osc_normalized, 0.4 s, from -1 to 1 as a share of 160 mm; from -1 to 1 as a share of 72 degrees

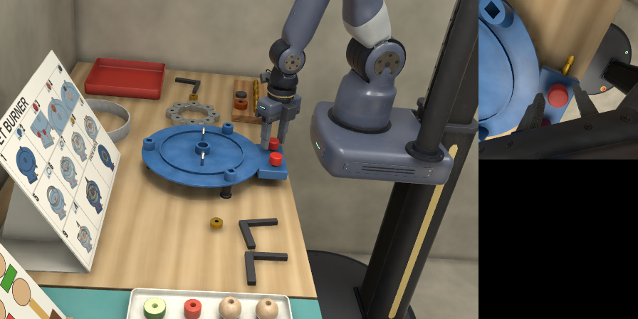R 282 52 77, 0 0 -100, -77 -64 0, 48. Base. Camera 486 1201 701, -9 -86 -51, -99 4 11

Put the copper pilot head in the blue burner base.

[0.036, -0.033, 0.154, 0.003, -0.004, 0.007, -0.08, 0.000, 0.000, 0.000]
